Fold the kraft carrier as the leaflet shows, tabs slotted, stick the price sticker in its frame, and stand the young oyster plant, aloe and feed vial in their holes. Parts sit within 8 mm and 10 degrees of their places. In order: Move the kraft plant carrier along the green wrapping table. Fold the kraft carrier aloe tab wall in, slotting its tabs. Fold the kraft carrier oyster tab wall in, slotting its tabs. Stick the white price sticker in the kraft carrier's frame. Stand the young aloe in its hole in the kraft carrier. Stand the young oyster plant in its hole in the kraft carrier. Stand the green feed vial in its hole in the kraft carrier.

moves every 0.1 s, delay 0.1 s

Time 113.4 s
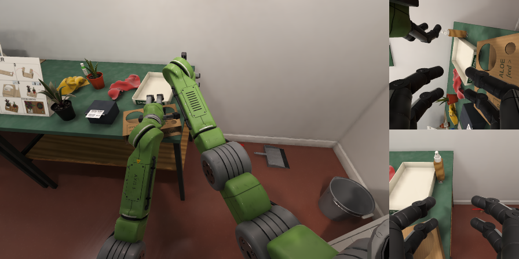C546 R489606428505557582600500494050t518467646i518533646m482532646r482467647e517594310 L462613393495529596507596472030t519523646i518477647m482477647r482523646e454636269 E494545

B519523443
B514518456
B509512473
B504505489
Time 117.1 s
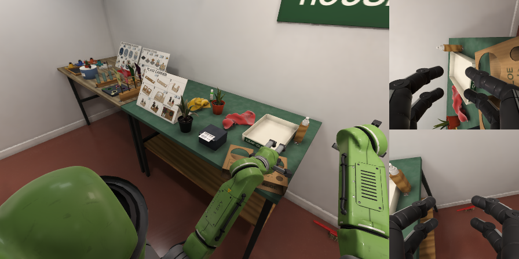C537 R639609367564558550562500421050t518467646i518533646m482532646r482467647e570597268 L574622379567532567481595474030t519523646i518477647m482477647r482523646e488643289 E542536

L459512526
L459511527499499502500
L459511526
L460510526499499502500
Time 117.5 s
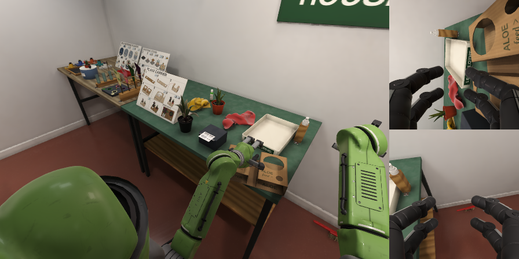C537 R639609367564558550562500421050t518467646i518533646m482532646r482467647e570597268 L557627390565534567479594473030t519523646i518477647m482477647r482523646e482644290 E542536

L460511526499499502500
L460510527500499502500
L459511526499499502500
L459510526499499502500
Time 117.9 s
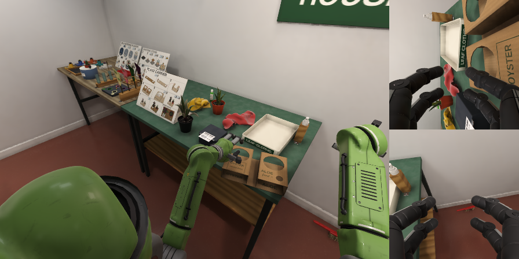C537 R639609367564558550562500421050t518467646i518533646m482532646r482467647e570597268 L541632401564537568476593472030t519523646i518477647m482477647r482523646e478644293 E542536

L459511526499498502500
L460511526
L460511526499499502500
L460510526499499502500
